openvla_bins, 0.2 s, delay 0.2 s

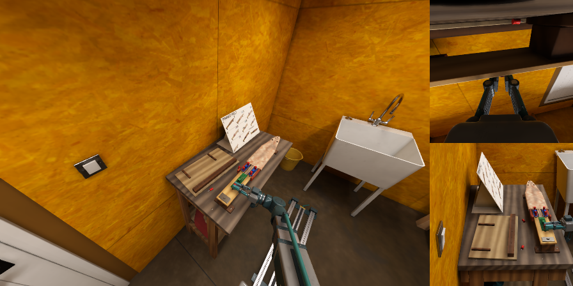R 121 245 820, -86 -34 38, -51 52 -69, 11. Base. Camera 788, 0 -79 -62

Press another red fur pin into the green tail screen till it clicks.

128 127 127 128 128 128 69 128 128 128
